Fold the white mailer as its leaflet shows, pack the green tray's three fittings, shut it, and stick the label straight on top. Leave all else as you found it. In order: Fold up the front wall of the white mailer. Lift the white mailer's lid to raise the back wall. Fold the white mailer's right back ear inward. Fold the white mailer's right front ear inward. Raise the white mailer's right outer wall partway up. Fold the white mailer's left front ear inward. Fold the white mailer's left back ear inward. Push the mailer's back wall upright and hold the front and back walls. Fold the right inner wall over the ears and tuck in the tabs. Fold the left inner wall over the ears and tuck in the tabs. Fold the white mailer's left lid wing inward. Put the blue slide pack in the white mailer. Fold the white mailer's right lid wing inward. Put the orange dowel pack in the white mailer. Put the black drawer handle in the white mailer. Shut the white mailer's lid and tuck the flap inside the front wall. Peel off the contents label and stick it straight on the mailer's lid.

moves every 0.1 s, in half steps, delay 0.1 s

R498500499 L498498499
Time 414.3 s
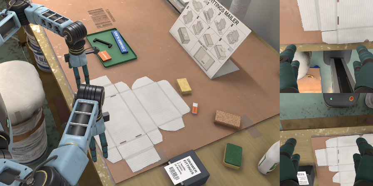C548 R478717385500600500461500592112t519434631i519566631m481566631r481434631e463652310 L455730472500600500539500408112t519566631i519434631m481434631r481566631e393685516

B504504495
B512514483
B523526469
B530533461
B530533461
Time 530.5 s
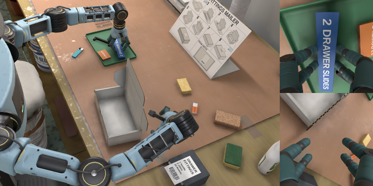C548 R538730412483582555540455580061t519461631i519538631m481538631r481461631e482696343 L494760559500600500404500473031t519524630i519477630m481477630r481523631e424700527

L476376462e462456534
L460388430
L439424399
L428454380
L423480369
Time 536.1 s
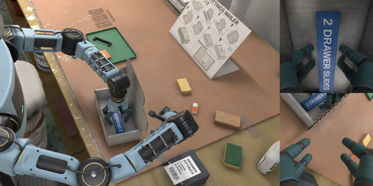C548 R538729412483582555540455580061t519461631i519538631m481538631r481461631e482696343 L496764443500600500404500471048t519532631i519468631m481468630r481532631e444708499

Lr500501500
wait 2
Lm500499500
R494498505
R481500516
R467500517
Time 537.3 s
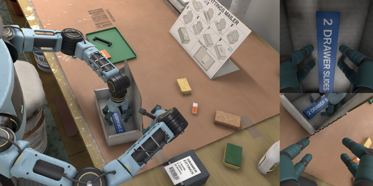C548 R528730413483581556543454578063t518459631i519538631m481538631r481461631e479699334 L496764443500600500404500471048t518532631i519468631m481469631r481532631e444708499

R463510519521534538500t501505500i500497500m500497500r500503500
R471512526525536544500 Lm500498500
R476516529524538548500t500506500i500495500m500495500r500505500
R481520531523538552500t500505500i500495500m500495500r500505500e487530490
R484522531519536554500t500512500i500495500m500495500r500505500 Lm500498501
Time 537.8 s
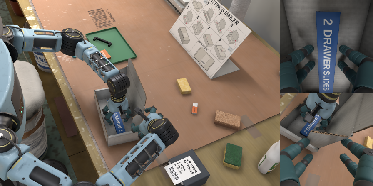C548 R521731417478568570569459560059t519461631i519536631m481536631r481464631e476705329 L496764443500600500404500471048t518532631i519468631m481468631r481532631e444708499

R488522529517534553500i500495500m500495500r500505500
R491520526514530551500t500512500i500490500m500494500r500510500 Lm500499501
R492520524512526547500t500505500i500501500r500505500 Lt501500500
R493518522510522543500t500507500i500499500m500494500r500506500
R494514521509518534500t500505498i500492498m500492498r500506498
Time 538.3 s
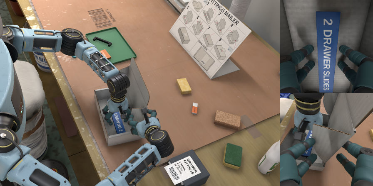C548 R518736423474548584593487536042t519472632i519530631m481528631r481473631e473712329 L496764443500600500404500471048t519532631i519468631m481468631r481532631e444708499

R497510518506512525500r500506498
R498504516t500506498i500489498m500492498r500508498
R498502513 Lt500500501
R496500512500500503500t500506499
R496500509t500507499i500494499m500495499r500505499
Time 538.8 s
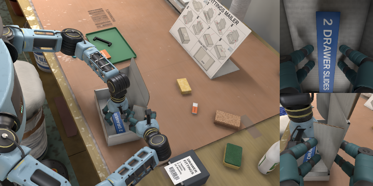C548 R518737426474541587596500529029t519476630i519522629m481519629r481481629e473714330 L496764443500600500404500471048t519532631i519468631m481468631r481532631e444708499

R500500507t500507499i500493499m500494499r500506499
R501500506t500508498i500492498m500492498r500507498 Lm500499500
R501498506t500508498i500491498m500491498r500507498 Lt499500500m500500501
Rt500509498i500491498m500490498r500507498 Lm500500501r500501501
Rt500508498i500492498m500490497r500508497 Lm500500501
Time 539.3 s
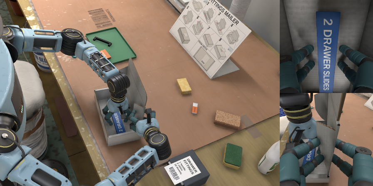C548 R518737428473541587596500529015t519483629i519514628m481513628r481489628e473714331 L496764443500600500404500471048t519532631i519468631m481468631r481532631e444708499

Rt500508498i500492498m500490497r500510497 Lm500499500
Rt500508498i500492498m500489496r500511496 Lm500499500
Rt500508498i500492498m500488496r500513495 Lm500499500
Rt500508497i500491497m500487494r500513493 Lm500499500
Rt500504498i500496498m500493497r500507497 Lm500501500
Rt500499500i500500499m500500499r500499500 Lm500501500
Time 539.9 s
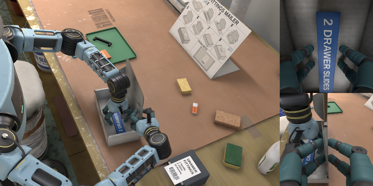C548 R518737428473541587596500529004t519489629i519509628m481510628r481492628e473714331 L496764443500600500404500471048t518532631i519468631m481468631r481532631e444708499

Rt500497500i500502500m500502500r500497500 Lm500501500
R499500502t500496500i500504500m500503500r500496500 Lm500501500
Ri500503500 Lm500501500
Rm500502500 Lt501500500m500501500
hold
Lt501500501
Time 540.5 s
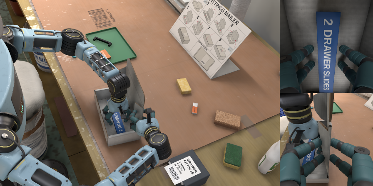C548 R518737428473540587596500529012t518485629i519513628m481513628r481488628e473714331 L496764443500600500404500471048t519532631i519468631m481468631r481532631e444708499

R500500500t500491501i500509501m500509501r500490501 Li500499500
R498500496t500487502i500511502m500511502r500488502
R498500486t500486502i500511502m500510502r500488502
R500500473t500489502i500507502m500507502r500492502
R507500455t500493501
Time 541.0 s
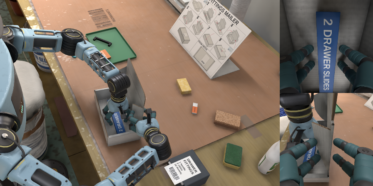C548 R518737426473541587596500529036t518472631i519523630m481523630r481477630e473714330 L496764443500600500404500471048t519532631i519468631m481468631r481532631e444708499

R514500438i500502501 Lt499500500r500501500
R521500418t500500501e487488470 L496486502
R525500404t500505500m500501500r500499500e487484468 L496436502
R525492404t500506499i500501500 L484390511e503450522
R518480416t500505499 L464366525i500501500r500500499
